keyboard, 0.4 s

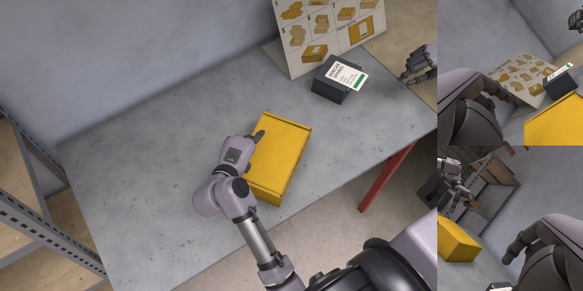R 470 880 706, -68 73 -5, -73 -68 -5, 21, tips 15 21 124, 23 72 126, 5 43 74, -11 40 66, -27 37 60. L 18 875 487, 23 82 52, -34 57 -75, 65, tips 15 8 124, 25 -101 126, 5 -44 74, -11 -40 66, -27 -38 59. Base. Camera 1028, -7 86 50, 100 8 0

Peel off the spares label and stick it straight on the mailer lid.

R> x1 L> x1 B 44 -52 8.9
